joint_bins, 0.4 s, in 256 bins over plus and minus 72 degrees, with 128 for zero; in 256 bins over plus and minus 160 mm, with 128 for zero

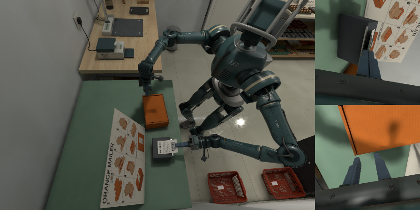R joints 93 12 -93 62 94 -90 57, 565 -60 175, -1 -1 -100, 13 99 -1, 30. L joints 60 80 -102 120 -46 -34 32, 481 303 96, 92 -25 -31, 30 -8 95, 0. Torso joints 394. Base. Camera 706 492 901, -21 -51 -84, -95 30 5

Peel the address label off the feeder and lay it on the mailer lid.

128 128 128 127 128 128 127 70 137 125 130 149 163 111 96 0 129 128 128 128
